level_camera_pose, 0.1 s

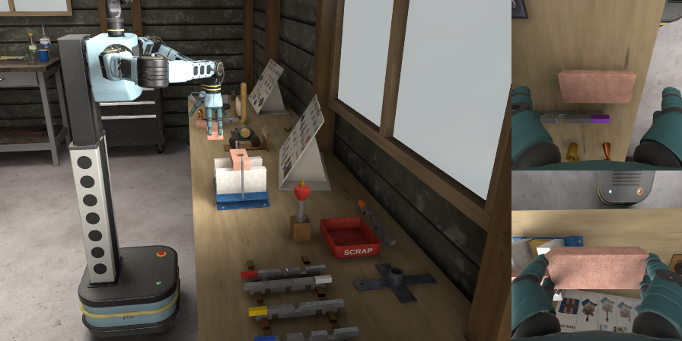R -156 476 1620, 0 100 0, -14 0 99, 112, tips 19 -71 128, 19 72 128, -19 71 128, -19 -71 128. L -252 610 2306, 0 100 0, -99 0 -15, 112, tips 19 89 117, 19 -90 117, -19 -88 117, -19 88 117. Base. Camera 677, 0 37 93, 100 0 0
R461619655500600500486500599112t500500500i500500500m500500500r500500500 L437652827500600500401500485112t500500500i500500500m500500500r500500500 B500500500

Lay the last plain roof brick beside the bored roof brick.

R461619655500600500486500599111t500534507i500440504m500436502r500556504 L437660827500600500401500484112t500494503i500504502m500505503r500495503
